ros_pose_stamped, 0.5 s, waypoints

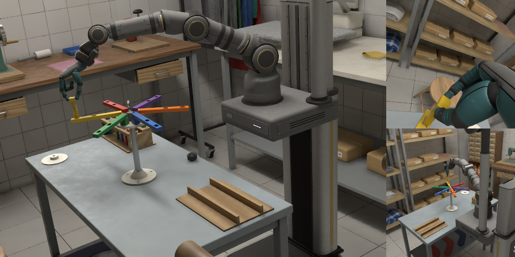R 687 -180 308, 12 22 -97, 87 -49 0, 8, tips 13 25 104, 13 54 105, 6 37 55. Base. Camera 1199 1418 775, -48 -81 -35, -84 54 -9
pose: {position: {x: 0.6868, y: -0.1798, z: 0.3084}, orientation: {x: -0.855, y: -0.502, z: -0.109, w: 0.066}}
gripper: {position: 0.0078}
thumb: {thumb_x: 0.0128, thumb_y: 0.0248, thumb_z: 0.1040}
index: {index_x: 0.0127, index_y: 0.0538, index_z: 0.1051}
middle: {middle_x: 0.0055, middle_y: 0.0367, middle_z: 0.0555}
base: {forward: 0.0000, left: 0.0000, turn_left: 0.000}

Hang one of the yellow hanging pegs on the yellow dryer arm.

pose: {position: {x: 0.6841, y: -0.1787, z: 0.2615}, orientation: {x: -0.855, y: -0.502, z: -0.113, w: 0.064}}
gripper: {position: 0.0000}
thumb: {thumb_x: 0.0130, thumb_y: 0.0295, thumb_z: 0.1030}
index: {index_x: 0.0130, index_y: 0.0492, index_z: 0.1040}
middle: {middle_x: 0.0055, middle_y: 0.0370, middle_z: 0.0553}
base: {forward: 0.0002, left: -0.0002, turn_left: 0.000}
